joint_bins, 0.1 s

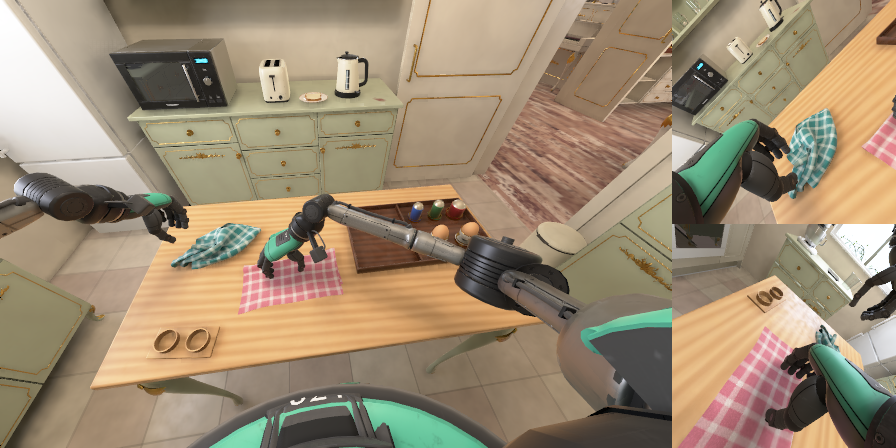R joints 51 19 -69 83 76 -62 -43, 417 76 42, -1 0 -100, -6 100 0, 62, tips 15 8 124, 21 85 125, 4 85 125, -13 86 122, -28 88 109. L joints 53 76 -60 108 66 -50 23, 494 320 153, -1 -1 -100, -97 22 0, 30, tips 15 -25 124, 21 -69 126, 4 -69 125, -13 -70 122, -28 -72 109. Torso joints 368. Base. Head -8 46. Camera 90 -11 565, 67 -10 -74, -14 -99 0

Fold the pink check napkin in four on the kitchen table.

126 127 127 126 127 130 126 164 128 128 128 128 128 128 128 128 128 128 128 128 128 128 128 128 128 128 128 128 128 128 78 128 128 128 128 128 128 128 128 128 128 128 128 128 128 128 128 128 128 128 128 128
